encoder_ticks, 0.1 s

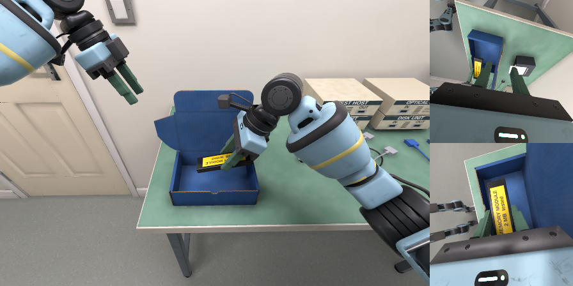R joints 88 18 -44 95 73 -98 151, 537 -34 136, 2 48 -88, 100 -1 2, 41. L joints 122 29 -64 61 98 -102 -52, 631 189 269, 0 -39 -92, 100 1 0, 41. Torso joints 382. Base. Head -1 42. Camera 207 -1 489, 74 -1 -67, -1 -100 0
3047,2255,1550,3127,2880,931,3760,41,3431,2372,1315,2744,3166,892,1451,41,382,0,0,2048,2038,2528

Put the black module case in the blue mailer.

3050,2236,1546,3099,2877,940,3752,37,3431,2373,1315,2744,3167,892,1451,41,382,0,0,2048,2038,2529
